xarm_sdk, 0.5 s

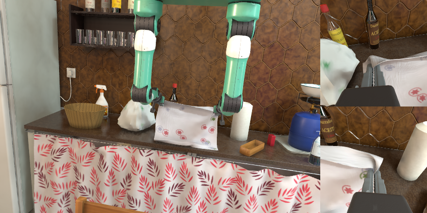R 405 -180 217, 88 7 -46, 8 -100 0, 2. L 405 180 239, 88 -7 -47, -8 -100 -1, 2. Base. Camera -1062 -76 602, 95 17 -25, 19 -98 7
right.set_servo_cartesian([404.9, -180.2, 216.8, 179.8, -62.6, 4.7])
right.set_gripper_position(21)
left.set_servo_cartesian([405.0, 180.4, 238.8, -178.9, -62.2, -5.7])
left.set_gripper_position(22)
base.move(0.0, 0.0, 0.0)

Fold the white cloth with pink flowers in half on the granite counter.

right.set_servo_cartesian([487.2, -177.5, 150.9, 177.4, -56.2, 7.4])
right.set_gripper_position(7)
left.set_servo_cartesian([486.5, 177.1, 171.2, -178.9, -55.0, -7.2])
left.set_gripper_position(3)
